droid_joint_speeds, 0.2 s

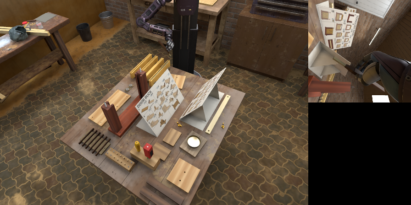R joints 32 54 -84 128 -54 -72 42, 454 -156 257, 83 -45 -34, 55 73 39, 8, tips 8 31 102, 21 49 104, 1 52 105, -8 34 48, -16 30 49. Torso joints 810. Base. Camera 1827 -52 1232, -63 -12 -77, -10 99 -8

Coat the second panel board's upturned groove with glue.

[0.00, 0.00, 0.00, 0.00, 0.00, 0.00, 0.00, 1.00, 0.000, 0.000, 0.000, 0.000, 0.000, 0.000, 0.000, 0.000, 0.000, 0.000, 0.000, 0.000, 0.000, 0.000, 0.000, 0.000, -0.017, -0.105, 0.07]
